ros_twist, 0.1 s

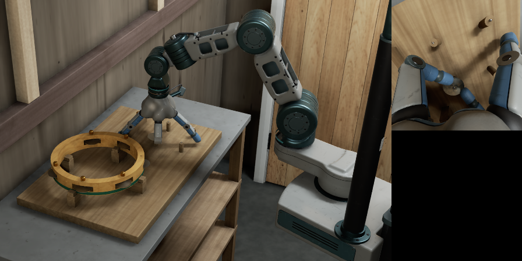R 573 200 887, 0 -1 -100, -68 74 -1, 25, tips 0 -22 128, 117 0 144, 0 23 128, -119 0 142. Camera -557 1405 1928, 54 -66 -52, -76 -65 4

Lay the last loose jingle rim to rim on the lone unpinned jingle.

twist: {linear: {x: 0.002, y: 0.003, z: 0.018}, angular: {x: 0.00, y: 0.00, z: 0.00}}
gripper: {position: 0.011}
thumb: {thumb_x: 0.000, thumb_y: 0.000, thumb_z: 0.000}
index: {index_x: -0.007, index_y: 0.000, index_z: 0.011}
middle: {middle_x: 0.000, middle_y: 0.000, middle_z: 0.000}
ring: {ring_x: 0.009, ring_y: 0.000, ring_z: 0.006}
